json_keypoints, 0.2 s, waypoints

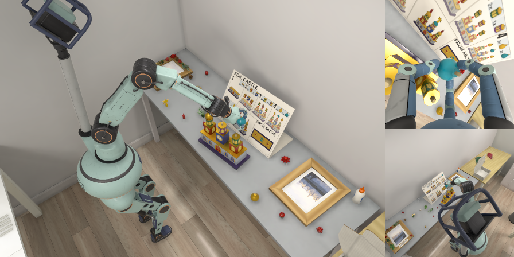R 568 -287 229, 59 -2 -81, 38 -88 30, 40, tips 0 -31 146, 21 12 145, -25 14 146. Base. Camera -157 -1135 1474, 30 58 -75, 82 -56 -10
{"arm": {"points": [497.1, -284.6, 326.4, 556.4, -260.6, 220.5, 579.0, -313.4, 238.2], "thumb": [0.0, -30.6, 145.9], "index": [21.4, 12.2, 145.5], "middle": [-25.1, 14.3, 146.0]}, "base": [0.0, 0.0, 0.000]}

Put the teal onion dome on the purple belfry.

{"arm": {"points": [432.2, -240.6, 366.5, 491.1, -218.1, 261.9, 511.1, -257.2, 274.7], "thumb": [0.0, -18.8, 142.1], "index": [7.1, 4.2, 139.7], "middle": [-9.5, 5.3, 139.3]}, "base": [0.0, 0.4, 0.000]}
